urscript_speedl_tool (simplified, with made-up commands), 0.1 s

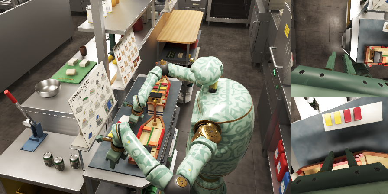R -99 1079 1248, -23 97 7, 32 1 95, 36. L -153 904 805, -23 97 11, 42 0 91, 24. Base. Camera 2081, -1 57 82, 100 2 0

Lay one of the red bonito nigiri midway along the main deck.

right: speedl(in_tool([0.193, 0.106, 0.150, -0.06, 0.10, 0.10]), a=5)
right: rq_move(172)
left: speedl(in_tool([0.000, 0.000, 0.000, 0.00, 0.00, 0.00]), a=5)
left: rq_move(199)
set_base([0.000, 0.000, 0.00])
